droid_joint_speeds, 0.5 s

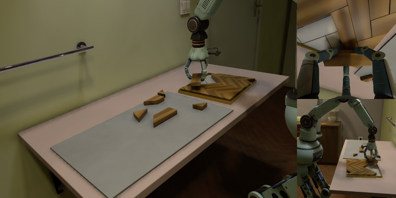R joints -15 42 94 -3 37 -96, 497 142 69, -1 0 -100, -40 92 1, 55, tips 0 -34 146, 29 15 146, -35 19 147. Torso joints 268. Base. Camera -490 783 478, 86 -32 -40, -38 -92 -9

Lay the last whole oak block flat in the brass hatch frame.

[0.35, 0.13, -0.24, 0.08, 0.10, -0.91, 0.72, 0.000, 0.000, 0.000, -0.001, 0.002, 0.001, 0.000, 0.000, 0.000, 0.000, 0.000, 0.000, 0.000]
